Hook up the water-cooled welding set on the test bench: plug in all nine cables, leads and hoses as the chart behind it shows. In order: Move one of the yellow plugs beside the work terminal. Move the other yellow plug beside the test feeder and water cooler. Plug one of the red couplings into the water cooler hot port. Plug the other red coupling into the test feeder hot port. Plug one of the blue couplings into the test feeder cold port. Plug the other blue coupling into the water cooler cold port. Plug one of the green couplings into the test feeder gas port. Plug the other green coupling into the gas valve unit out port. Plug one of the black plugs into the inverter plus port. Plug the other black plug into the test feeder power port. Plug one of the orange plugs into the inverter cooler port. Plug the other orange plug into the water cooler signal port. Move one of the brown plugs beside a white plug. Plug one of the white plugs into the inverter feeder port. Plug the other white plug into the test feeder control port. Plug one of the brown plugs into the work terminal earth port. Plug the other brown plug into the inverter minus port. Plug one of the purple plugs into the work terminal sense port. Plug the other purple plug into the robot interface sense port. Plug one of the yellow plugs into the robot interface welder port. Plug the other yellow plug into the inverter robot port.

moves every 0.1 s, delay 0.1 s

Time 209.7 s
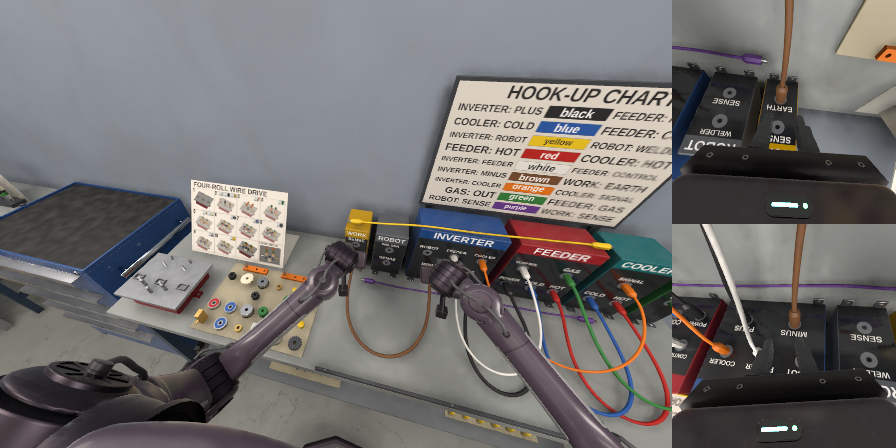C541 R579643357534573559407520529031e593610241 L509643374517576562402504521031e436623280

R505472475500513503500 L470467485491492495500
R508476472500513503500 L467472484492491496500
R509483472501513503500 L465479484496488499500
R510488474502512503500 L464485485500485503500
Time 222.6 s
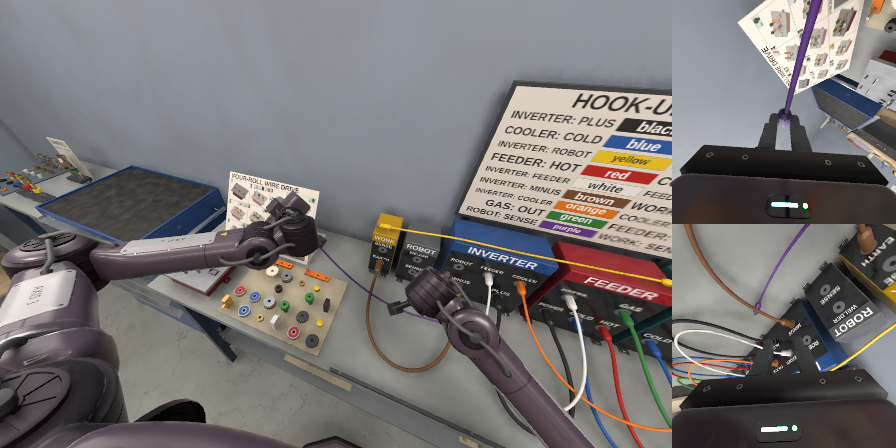C541 R565628328549576542465473590031e592614236 L458590377459529587433555450017e394568305

B496530504
B498521502
B499511501
hold
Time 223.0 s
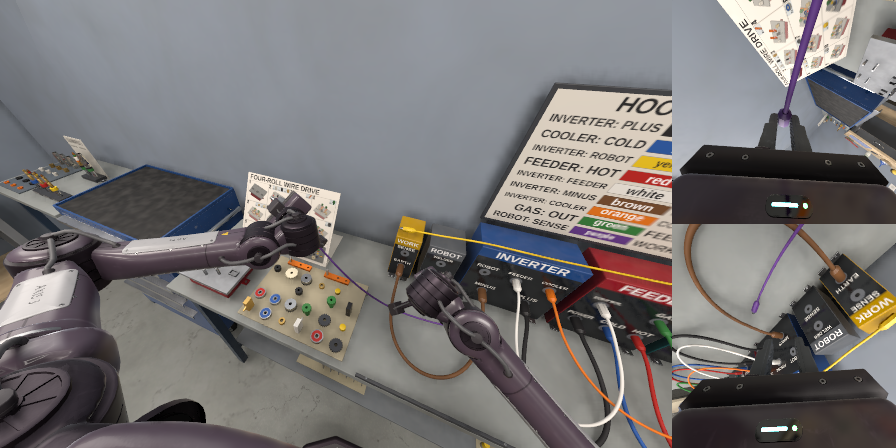C541 R566628328549576542466473590031e593614236 L459590377459529587433555450017e396568306

hold
hold
hold
hold
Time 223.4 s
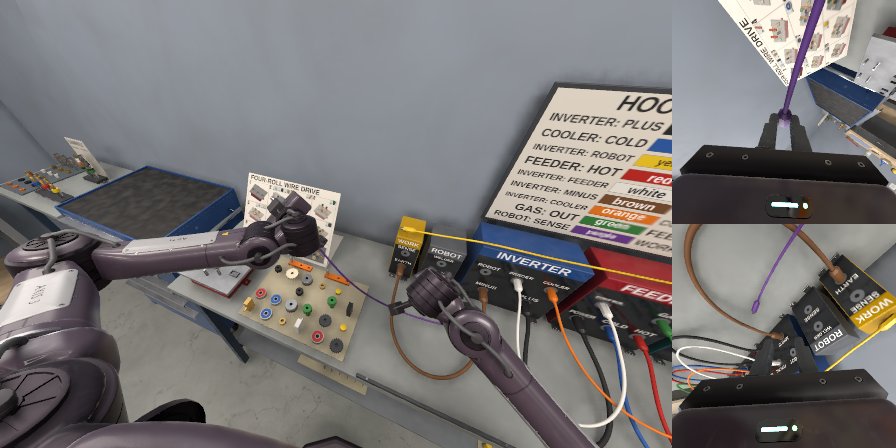C541 R565628329549576542466472590031e590614237 L458589377459528587433555450017e392568306

hold
hold
hold
hold
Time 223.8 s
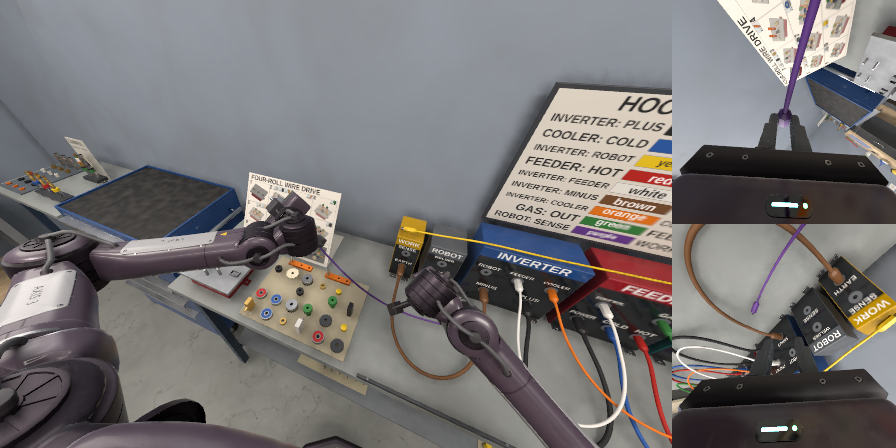C541 R565628328549576542465473590031e591614237 L458590377459529587433555450017e394568306

R514502503500505500500 L502500507500497502500
R527505509500510500500 L503502518499494504500
R536509514499514500500 L504504526499493505500
R540513515499516499500 L505504529499492505500
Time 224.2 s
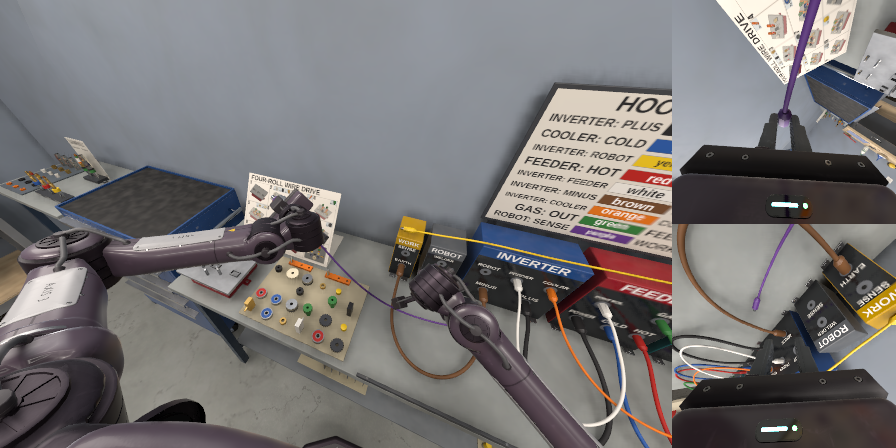C541 R573630332553576537475473593031e592613239 L459591383453528584434552446017e400570311

R536519512498516499500 L505502524499492505500
R528525507497516499500 L505499516500494504500
R518532502495516499500 L505495508501498501500
R511539499493515500500 L504494503501500498500
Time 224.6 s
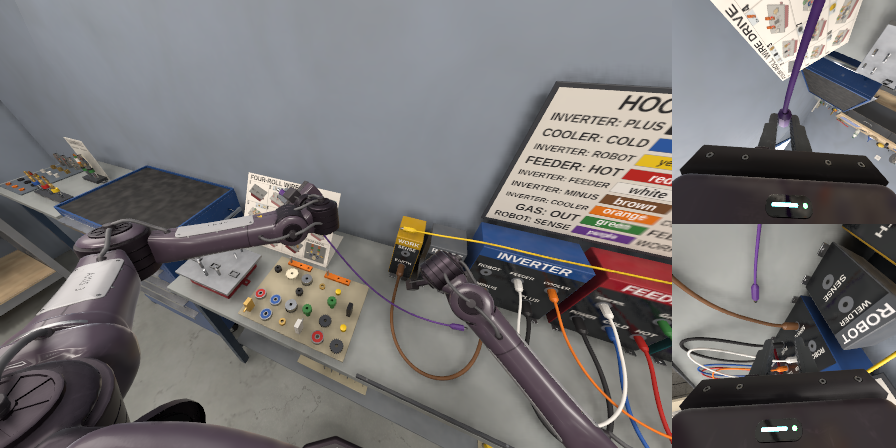C541 R586638336560577521496477597031e591611243 L460592392443525578436547439017e407571315

R506544498492515500500 L504493501502501497500
R503546497492514500500 L505493500502501497500
R502541497493512500500 L505493499
R502532497495510500500 L504494498501500499500
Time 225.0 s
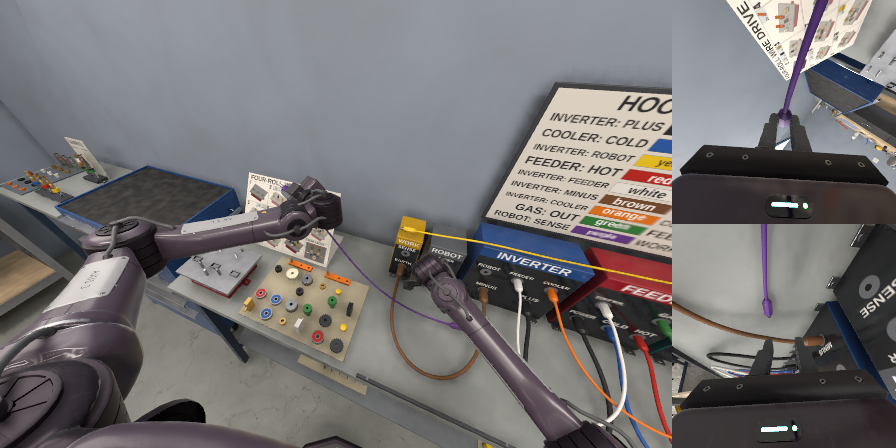C541 R590660336563578494522490597031e581611253 L463589394445525579438551440017e409571316

R501517498
R500504497499501500500
hold
hold
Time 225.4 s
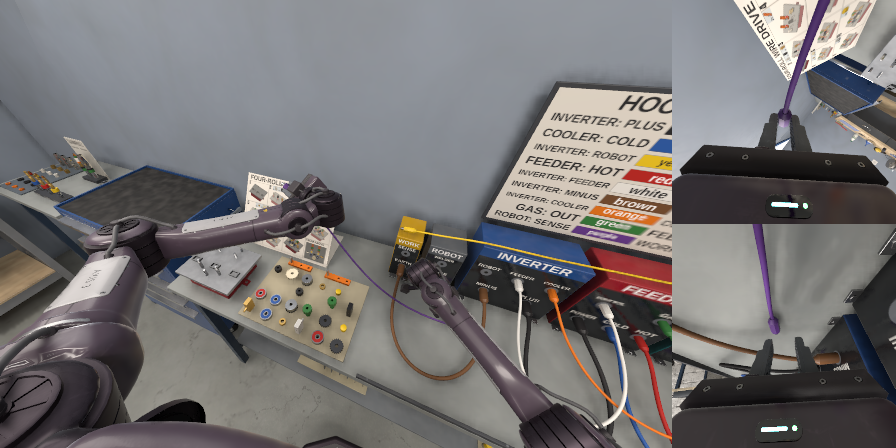C541 R590667335562577486529494596031e579611255 L463588394445525579438552441017e409571316

hold
L501499499
R501500500
R501500500
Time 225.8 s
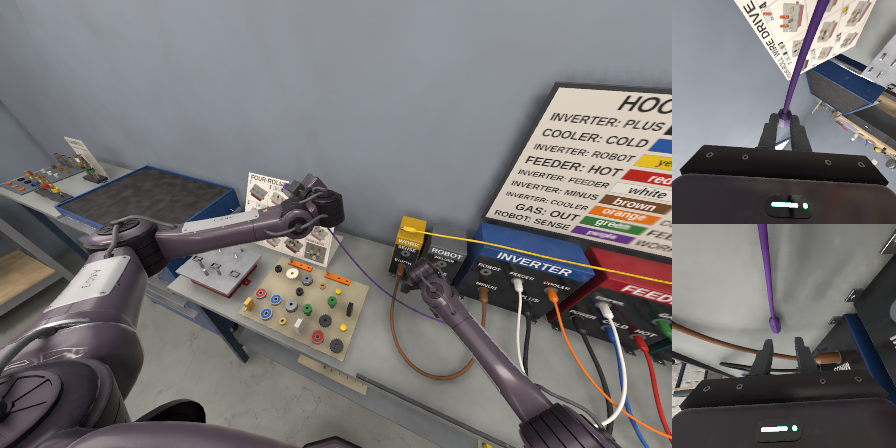C541 R590667335562577486529494596031e579611255 L463588394445525579438552441017e409571317

hold
hold
R507509491497500499495
R513519483493501498500
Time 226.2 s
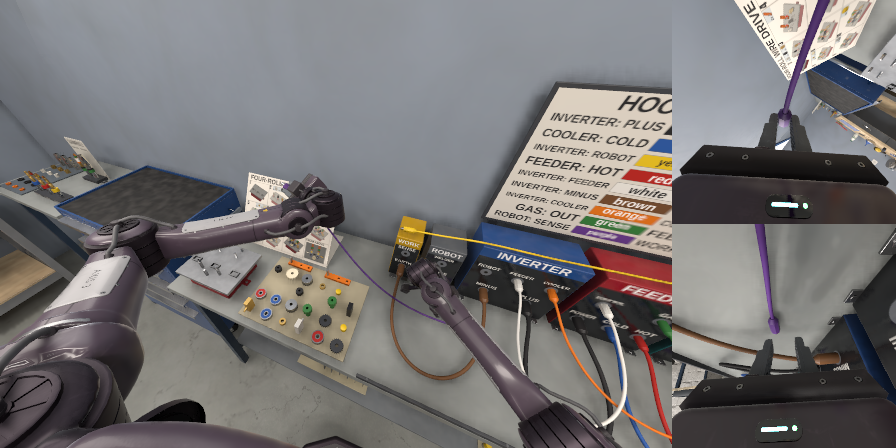C541 R591667335562577486528494596031e579611255 L463588394445525579438552441017e409571317

R512522486
R508520494
R504516497500500500500
R501511498
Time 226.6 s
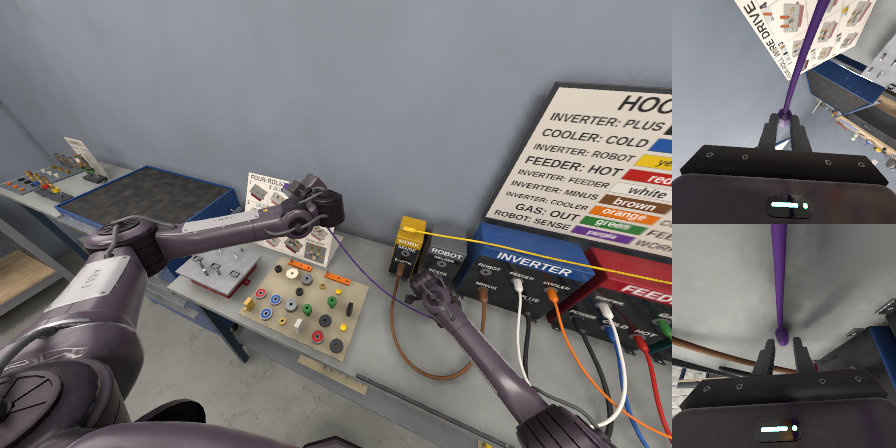C541 R595677331563575481529500596026e578611255 L463588394445525579438552441017e409571317

hold
R500500498
R500499498500500500474
hold
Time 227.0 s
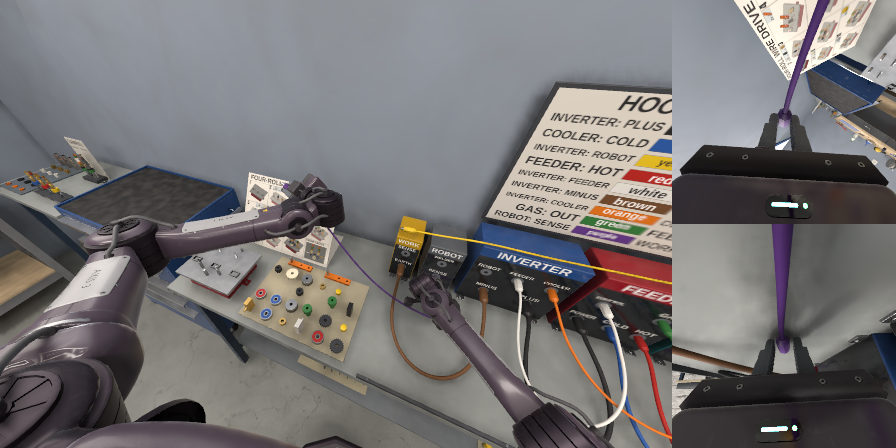C541 R595679331564575481529500596026e577612255 L463588394445525579438552441017e409571317

hold
hold
hold
hold
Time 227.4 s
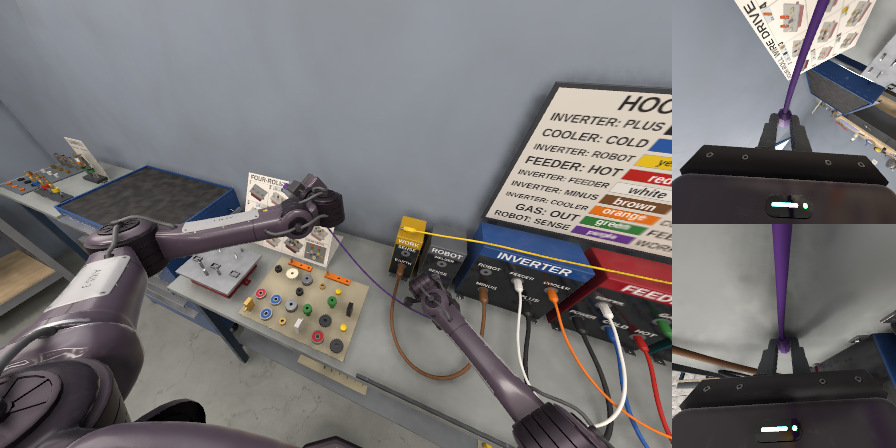C541 R595679331564575481529500596018e577612255 L463588394445525579438552441017e409571317

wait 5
R500499498
hold
hold
hold
R500485501502496500500 L500499494498504500500
R500469504504492500500 L500499489495507501500
R499458505504490499500 L500499484492509502500
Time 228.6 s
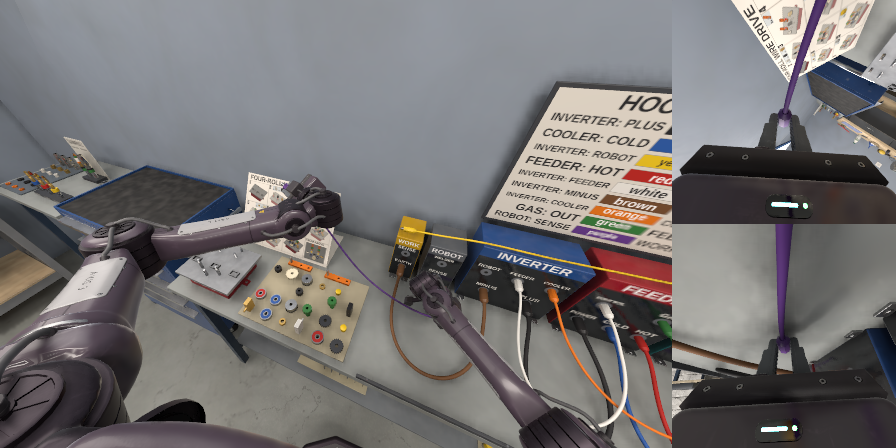C541 R595674331564575485525498597017e578612253 L463588392448527581436550442017e408571315

R499451506505488499500 L500498483491510503500
R499449508505487499500 L501499484491510503500
R499449508505487499500 L502500484491510503500
R499449508505487499500 L503502485490511504500
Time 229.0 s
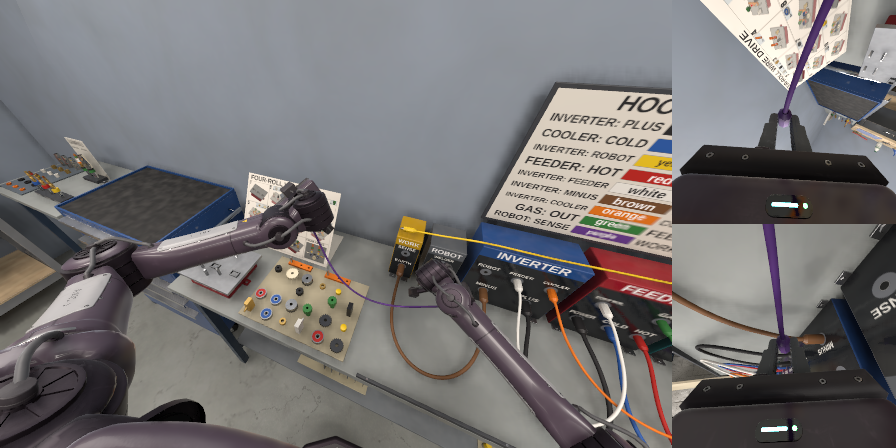C541 R594653335566575503506490599017e588610248 L464588386459536584425539447017e402577310

R500450504505487499500e510497492 L505504484490511504500
R500455494503486499500 L514511477490511504500
R500461484501485500500 L523518470490511504500
R501466478499484500500 L530523469490511504500
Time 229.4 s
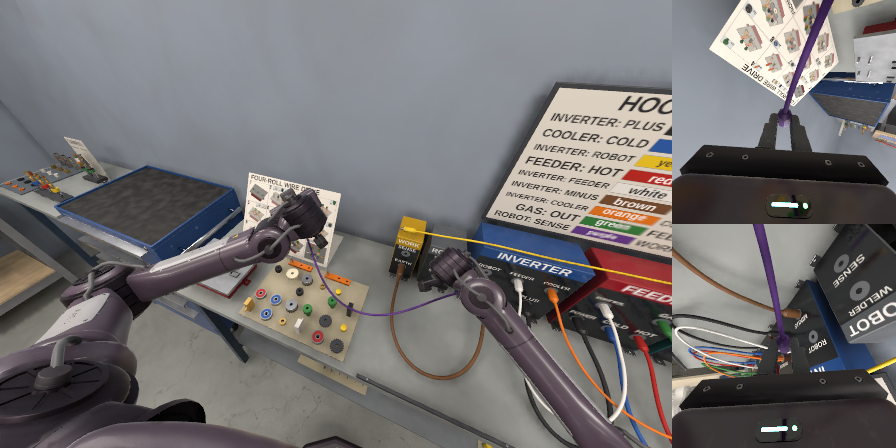C541 R594630334564573524481484597017e595610239 L469593375473549583413525457017e401588303

R501470476498485500500 L535526470490511504500
R500475479498485500500 L537528472490511504500
R497479485498485500500 L538527474490511504500
R495484494499485500500 L541526477491511504500
